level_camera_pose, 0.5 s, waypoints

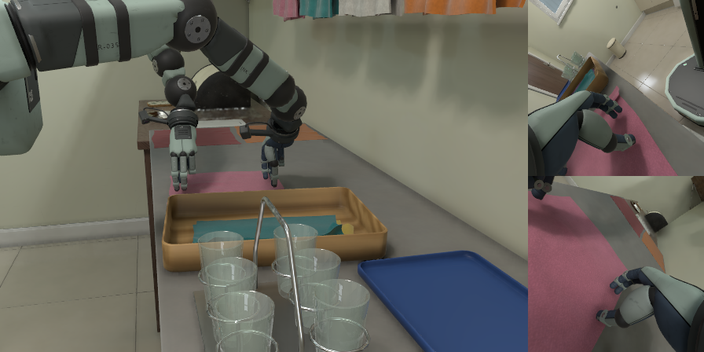R 16 321 1032, 0 100 -1, -18 1 98, 40, tips 13 13 105, 20 66 105, 6 66 105, -8 34 55. L -177 320 1000, 0 100 -1, -18 1 98, 40, tips 12 -13 105, 20 -66 105, 5 -65 105, -8 -34 55. Base. Camera 342, 0 29 96, 100 0 0
R504580508500600499482501598040t500500500i500500500m500500500r500500500 L456580500500600499482501598040t500500500i500500500m500500500r500500500 B500500500

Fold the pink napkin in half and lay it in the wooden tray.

R504582508500600499482501598040r500500501 L456582500500600499483501598040
